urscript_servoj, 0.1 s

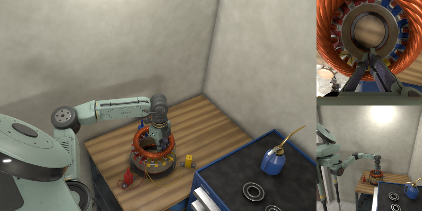R joints -73 103 81 102 -109 -91 45, 690 145 912, 2 -10 -99, 97 23 0, 2. Torso joints 606. Base. Camera 107 -551 1989, 46 58 -67, 81 -59 5
servoj([-1.2772, 1.8026, 1.4169, 1.7866, -1.9065, -1.5970, 0.7918])
rq_move(250)
set_torso([0.606])
set_base([0.000, 0.000, 0.0000])

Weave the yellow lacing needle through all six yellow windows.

servoj([-1.2763, 1.8015, 1.4178, 1.7881, -1.9051, -1.5961, 0.7900])
rq_move(218)
set_base([0.000, 0.000, -0.0001])
